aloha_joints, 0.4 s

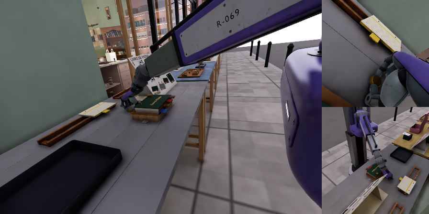R joints 19 72 177 28 -43 -47, 748 -160 799, 0 0 -100, 97 23 0, 3, tips 17 30 104, 18 64 105, 7 32 70, -8 29 64, -17 31 56. Torso joints 700. Base. Camera 176 306 1107, 57 -73 -39, -81 -57 -12
[0.326, 1.261, 0.177, 0.485, -0.752, -0.826, 0.04, 0.017, 0.030, 0.104, 0.018, 0.064, 0.105, 0.007, 0.032, 0.070, -0.008, 0.029, 0.064, -0.017, 0.031, 0.056, 0.700, 0.000, 0.000, 0.000]

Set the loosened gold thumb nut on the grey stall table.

[0.326, 1.259, 0.177, 0.485, -0.752, -0.827, 0.09, 0.017, 0.025, 0.105, 0.017, 0.069, 0.106, 0.007, 0.032, 0.072, -0.008, 0.029, 0.064, -0.017, 0.031, 0.057, 0.700, 0.000, 0.000, 0.000]
